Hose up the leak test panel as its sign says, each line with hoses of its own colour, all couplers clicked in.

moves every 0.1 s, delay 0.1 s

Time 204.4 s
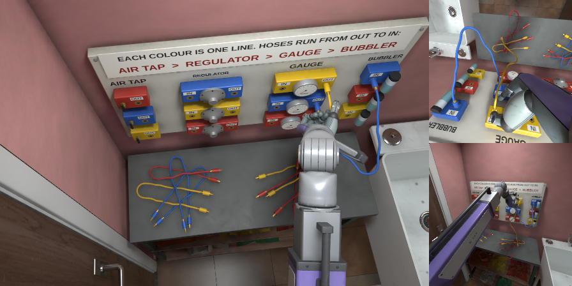C567 R573706358545509589483599498011t515526622i515569623m507537587r492531578l482532570e551683293

R498499485501507506500t500503499i500496499m500499500
R498500483502510508500t501510497i501490498m500498497r500499497l501500498
R499500485503513510500t500502500i500498500m499500500r499500500l500500501
R500501487503514511500t501507498i501494499m500500498r500499498l501500499
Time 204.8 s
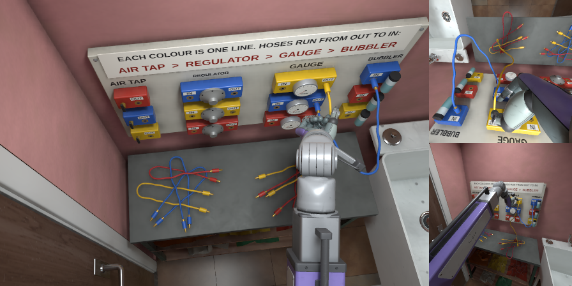C567 R573706353551511585476597501005t515530621i516564622m507536586r492531578l482532569e550683289

R500501488504515512500t501513496i502486497m500499496r500499496l501499497
R500501489504516512500t499495502i499505501m500500501r500500501l500500501
R500501489504516513500t499490503m500501503r500501502
R500502490504516513500
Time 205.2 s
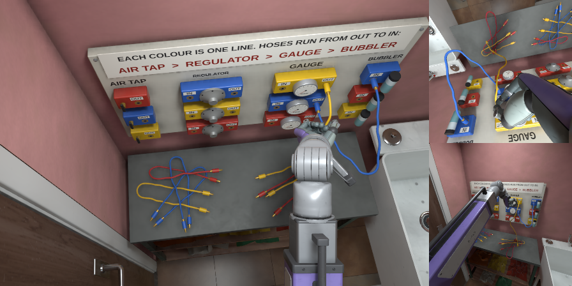C567 R573706348565516574463592513000t516539619i517556621m506535583r491530576l482531567e548682287

R500502491504516512500
R500502492504516512500i500501500
R500502492504516512500
R500502492504516512500
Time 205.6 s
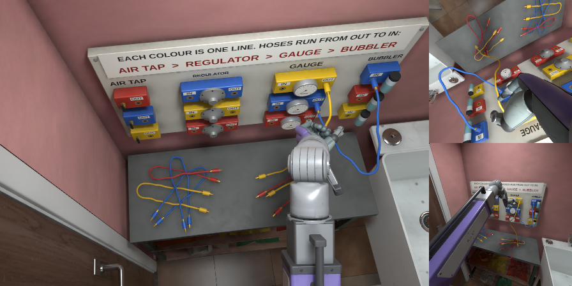C567 R573708344577525559452583528009t515528622i515567623m506536587r491532578l482532570e547681287

R500502492504516512500
R501502492504516512500
R501502492504516512500
R501502492504516512500
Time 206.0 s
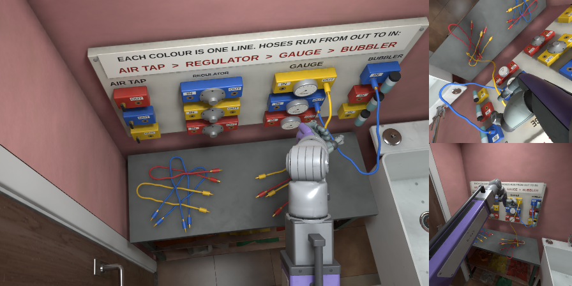C567 R573709340583536542447572544010t515527622i515567623m506536587r491532578l482532570e546680287

R501503493504516512500
R501503493504516512500
R501503493504516512500
R501503493504516512500
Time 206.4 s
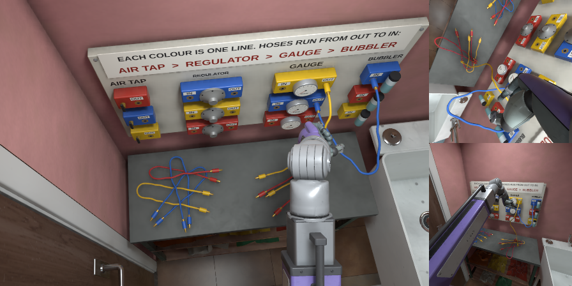C567 R573711337584548525448560560010t515527622i515567623m506536587r491532578l482532570e547679288

R501504493504516512500
R501504494504516511500
R501504494504516511500
R502504493504516511500
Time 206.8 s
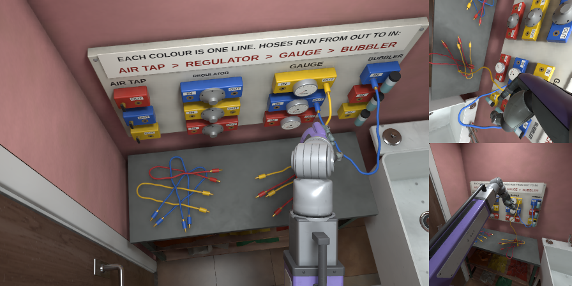C567 R573713334579560510454548575010t515527622i515567623m506536587r491532578l482532570e548679288

R502504493504516511500
R503504494504517512500
R502505494504517512500
R502505494503516511500
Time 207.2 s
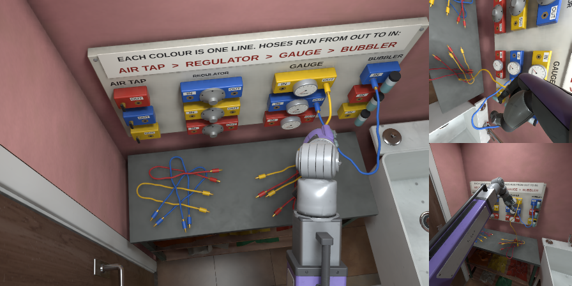C567 R573716331569572497466536587010t515527622i515567623m506536587r491532578l482532570e550678288

R502505494503516511500
R503505494503517511500
R503505494503517511500
R503505494503517511500
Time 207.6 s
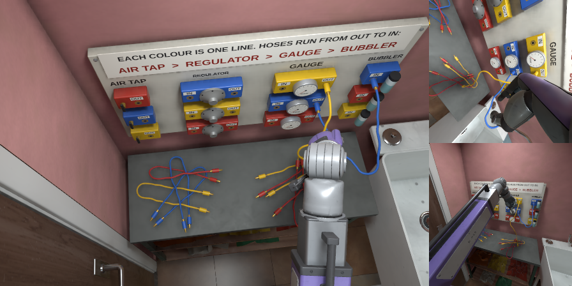C567 R573718328555582486483528594010t515527622i515567623m506536587r491532578l482532570e553679288

R503506494503516511500
R503506494503517511500
R503506495503517511500
R504506495502517511500
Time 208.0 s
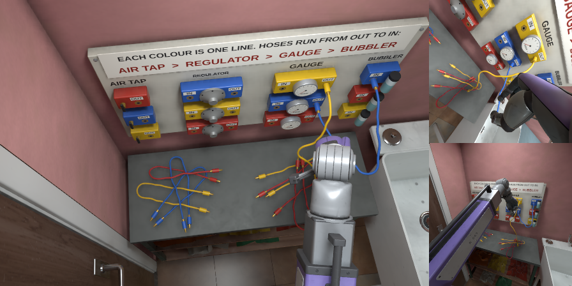C567 R574721326537590479502522597010t515527622i515567623m506536587r491532578l482532570e556679287

R504507495502517511500
R504507494502517511500
R504507494502517511500
R504507495502517510500
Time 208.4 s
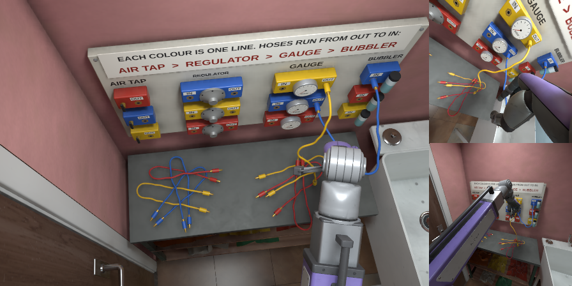C567 R574724324516595475522521595010t515527622i515567623m506536587r491532578l482532570e561681286

R504508495501517510500
R504508495501517511500
R505508495501517511500
R505508495501518511500
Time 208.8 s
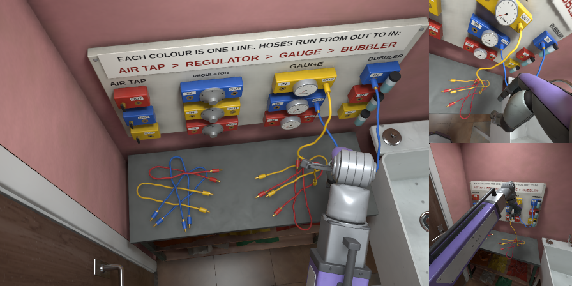C567 R575728322496597476541524588010t515527622i515567623m506536587r491532578l482532570e565683285

R505509495500518510500
R505509495500518510500
R505509496500517510500
R505509496500517510500
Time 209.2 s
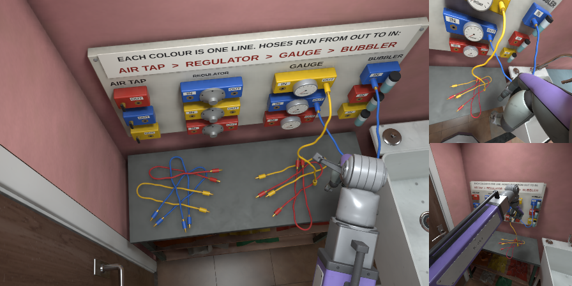C567 R576731320476595480558530576010t515527622i515567623m506536587r491532578l482532570e570686284

R505509495499518510500
R505509495499517510500
R505510496499517510500
R505510496499517510500
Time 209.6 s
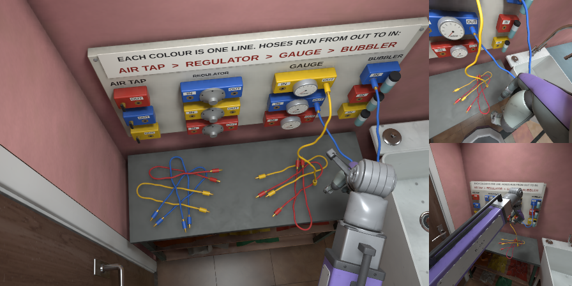C567 R577735319459590488570540560010t515527622i515567623m506536587r491532578l482532570e574689283

R505510496498518510500
R506510496498518510500
R506510497498517510500
R506510497498517510500
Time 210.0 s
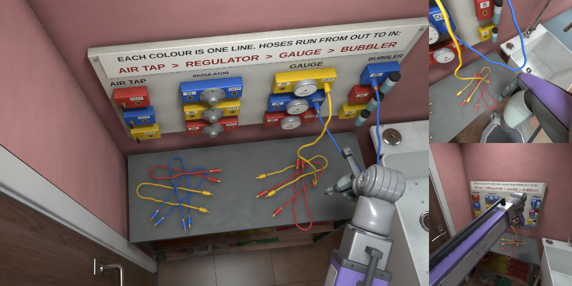C567 R579739317444583498576551540010t515527622i515567623m506536587r491532578l482532570e579693281

R506511497497518510500
R506511497496518510500
R506511497496517510500
R506511497496517510500
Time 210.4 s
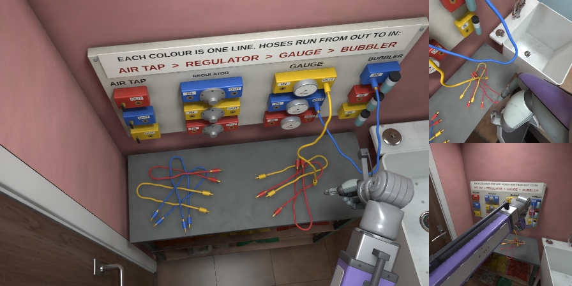C567 R581744317434574511575564519010t515527622i515567623m506536587r491532578l482532570e584697280

R506511498496517510500
R506511498496517511500
R506512498495517510500
R507511498495516510500
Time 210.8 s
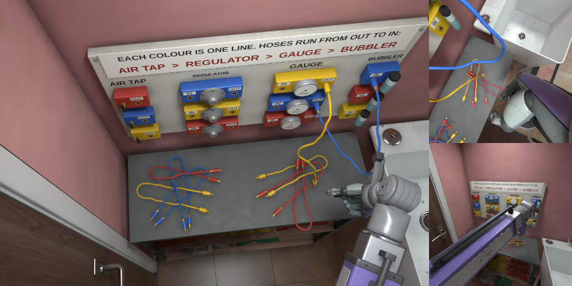C567 R583748317428565524566575498010t515527622i515567623m506536587r491532578l482532570e590702279

R507512499494516510500
R507511499494516510500
R506512499494516510500
R507512499493516510500
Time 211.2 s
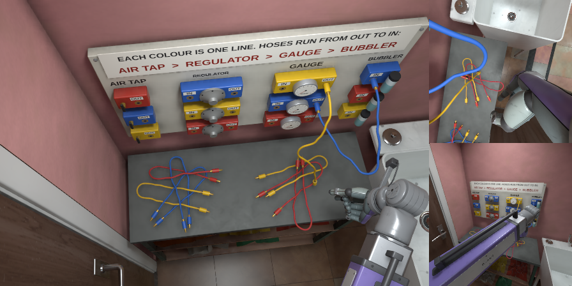C567 R585753317426556536552583478010t515527622i515567623m506536587r491532578l482532570e595707279

R507512500493516511500
R507512500493516511500
R507511500493515510500
R505507500495509506500
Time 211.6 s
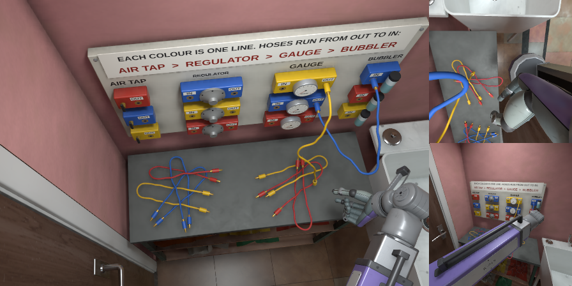C567 R588758317427549548532586461010t515527622i515567623m506536587r491532578l482532570e601712279

hold
hold
hold
R503504500497506504500
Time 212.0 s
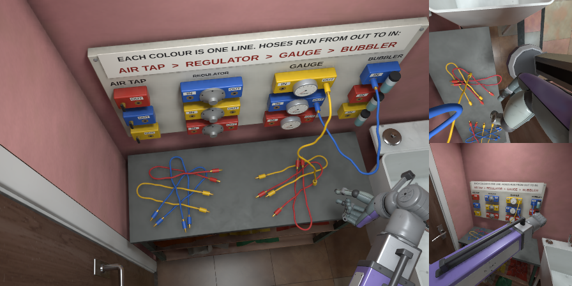C567 R589759317429547552524586455010t515527622i515567623m506536587r491532578l482532570e603714280

R506510500493512508500
R508513501491515511500
R508512502491515511500
R509512502491514511500
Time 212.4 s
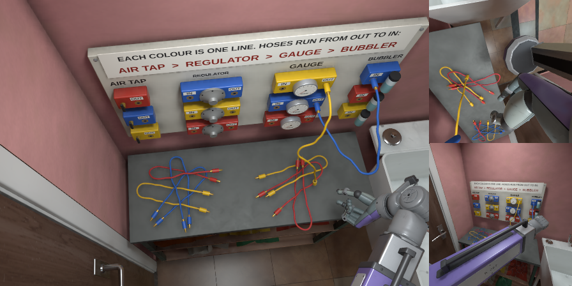C567 R591763318432545558509584446010t515527622i515567623m506536587r491532578l482532570e607718280

R509512502490514511500
R508513502490513511500
R509513503490513511500
R510513503490513511500
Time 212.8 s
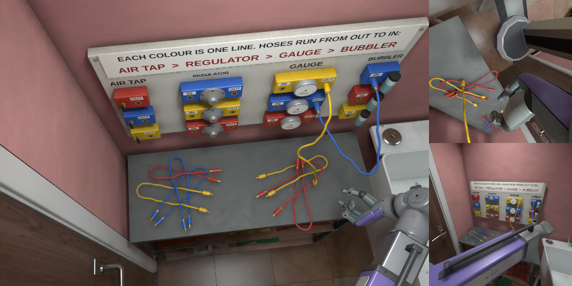C567 R595768319437542565484575436010t515527622i515567623m506536587r491532578l482532570e614724282

R510513504489513512500
R510513504488512512500
R510513505488512512500
R510513505488512512500
